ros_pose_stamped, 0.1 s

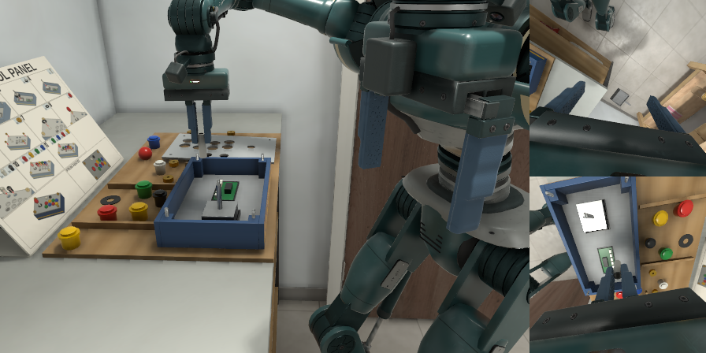R 428 -181 153, 0 0 -100, 95 -30 0, 13. L 335 289 256, 0 0 -100, 0 100 0, 110. Base. Camera 546 537 401, -29 -86 -42, -95 32 -1
right_pose: {position: {x: 0.4277, y: -0.1814, z: 0.1529}, orientation: {x: 0.807, y: 0.590, z: -0.001, w: 0.000}}
right_gripper: {position: 0.0126}
left_pose: {position: {x: 0.3348, y: 0.2893, z: 0.2557}, orientation: {x: 0.000, y: -1.000, z: 0.000, w: 0.000}}
left_gripper: {position: 0.1100}
base: {forward: 0.0000, left: 0.0000, turn_left: 0.000}

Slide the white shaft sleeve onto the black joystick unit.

right_pose: {position: {x: 0.4255, y: -0.1304, z: 0.1595}, orientation: {x: 0.803, y: 0.596, z: 0.000, w: 0.000}}
right_gripper: {position: 0.0005}
left_pose: {position: {x: 0.3349, y: 0.2895, z: 0.2557}, orientation: {x: 0.000, y: -1.000, z: 0.000, w: 0.000}}
